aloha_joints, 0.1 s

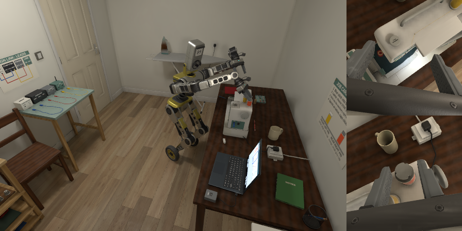R joints 113 11 -88 54 -99 71 34, 664 -41 361, 67 15 -72, 23 -97 1, 39. L joints 115 48 -62 103 -89 101 41, 451 189 428, 62 -19 -77, -29 -96 0, 84. Torso joints 289. Base. Camera 1174 -1341 1090, -59 57 -57, 71 71 -3
[2.006, 0.838, -1.080, 1.804, -1.546, 1.755, 0.714, 0.76, 1.971, 0.185, -1.540, 0.949, -1.720, 1.237, 0.585, 0.35, 0.289, 0.000, 0.000, 0.000]

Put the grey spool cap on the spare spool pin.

[2.006, 0.842, -1.079, 1.806, -1.544, 1.756, 0.713, 0.76, 1.984, 0.193, -1.533, 0.964, -1.712, 1.248, 0.583, 0.35, 0.289, 0.000, 0.000, 0.000]
